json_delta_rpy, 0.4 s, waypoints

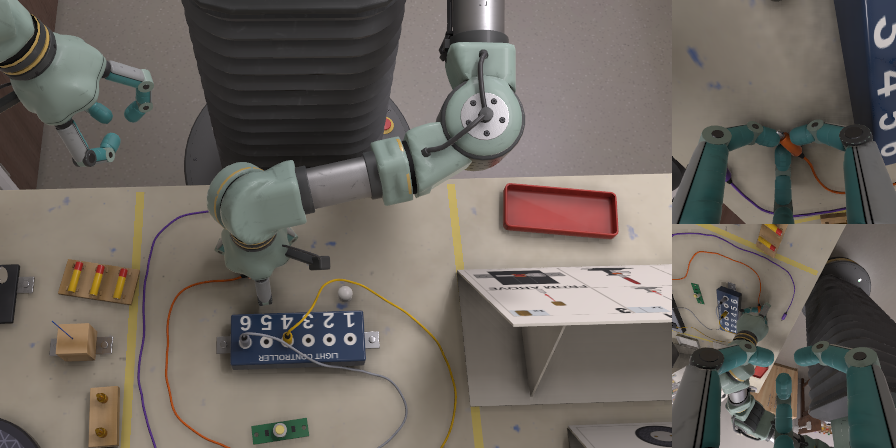R 399 -198 283, -1 35 -94, -99 16 6, 26, tips 0 -21 132, 18 10 133, -18 10 132. L 473 -58 -2, 0 0 -100, 99 15 0, 11, tips 0 16 132, 11 -7 131, -10 -7 131. Base. Camera 840 8 1055, -38 4 -92, 3 100 3

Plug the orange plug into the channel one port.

{"right": {"position": {"x": 5.2, "y": 21.9, "z": -3.5}, "rotation": {"roll": 1.6, "pitch": -0.2, "yaw": 0.0}, "thumb": {"thumb_x": 0.0, "thumb_y": 0.1, "thumb_z": 0.0}, "index": {"index_x": 0.0, "index_y": -0.1, "index_z": 0.1}, "middle": {"middle_x": -0.1, "middle_y": 0.1, "middle_z": -0.4}}, "left": {"position": {"x": -0.8, "y": 2.0, "z": 21.0}, "rotation": {"roll": -1.3, "pitch": -0.3, "yaw": -0.5}, "grip": 0.00, "thumb": {"thumb_x": 0.0, "thumb_y": -5.0, "thumb_z": -2.2}, "index": {"index_x": -1.2, "index_y": 4.2, "index_z": -2.0}, "middle": {"middle_x": 0.0, "middle_y": 4.2, "middle_z": -1.0}}, "base": {"forward": 0.1, "left": -0.1, "turn_left": 0.0}}
